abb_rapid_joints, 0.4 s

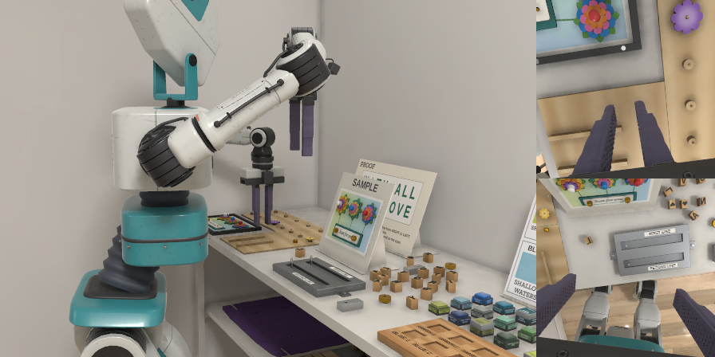R joints 122 6 -83 82 -59 103 -98, 371 31 304, 0 0 -100, 0 -100 0, 128. L joints 62 87 -64 126 88 -89 145, 330 380 45, 0 0 -100, 96 28 0, 26. Torso joints 299. Base. Camera 59 -1370 448, 16 98 -15, 99 -16 0
T_ROB_R: MoveAbsJ [122.4,5.9,-83.5,81.9,-58.8,102.9,-98.5], vmax, fine, tool0;
T_ROB_R: g_MoveTo 128.0;
T_ROB_L: MoveAbsJ [62.1,87.3,-64.3,125.8,87.8,-89.1,144.6], vmax, fine, tool0;
T_ROB_L: g_MoveTo 25.6;
Set_torso [299.1];
Set_base [0.0,0.0,0.0];

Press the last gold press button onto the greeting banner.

T_ROB_L: MoveAbsJ [67.9,67.8,-67.2,119.3,84.0,-95.8,155.9], vmax, fine, tool0;
Set_base [-0.1,0.0,0.0];
